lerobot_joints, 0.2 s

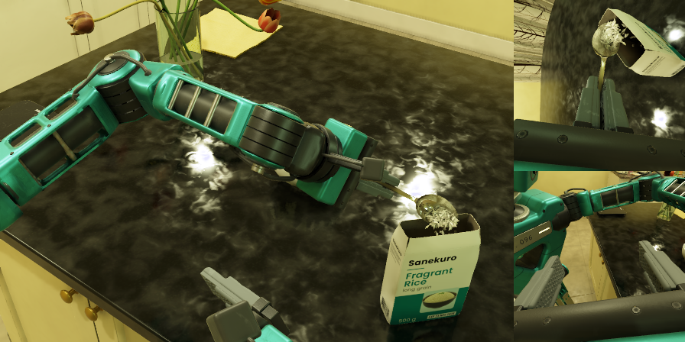R joints 71 30 -29 99 -41 88 -52, 339 -60 306, -48 85 -24, 80 53 28, 94. L joints 112 36 -94 93 -123 82 -4, 621 202 223, 77 23 -59, -49 -37 -79, 8. Torso joints 142. Camera 362 -390 716, 12 79 -60, 99 -15 0
{"right_j1.pos": 71.0, "right_j2.pos": 30.3, "right_j3.pos": -28.7, "right_j4.pos": 99.0, "right_j5.pos": -41.3, "right_j6.pos": 87.6, "right_j7.pos": -51.8, "right_grip.pos": 100, "left_j1.pos": 112.4, "left_j2.pos": 36.1, "left_j3.pos": -93.7, "left_j4.pos": 92.6, "left_j5.pos": -122.7, "left_j6.pos": 82.3, "left_j7.pos": -4.2, "left_grip.pos": 8, "t1.pos": 141.6}

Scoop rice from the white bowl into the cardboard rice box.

{"right_j1.pos": 71.0, "right_j2.pos": 30.3, "right_j3.pos": -28.6, "right_j4.pos": 99.1, "right_j5.pos": -41.3, "right_j6.pos": 87.6, "right_j7.pos": -51.8, "right_grip.pos": 100, "left_j1.pos": 113.5, "left_j2.pos": 34.8, "left_j3.pos": -96.0, "left_j4.pos": 93.3, "left_j5.pos": -125.5, "left_j6.pos": 82.9, "left_j7.pos": -9.0, "left_grip.pos": 0, "t1.pos": 141.6}
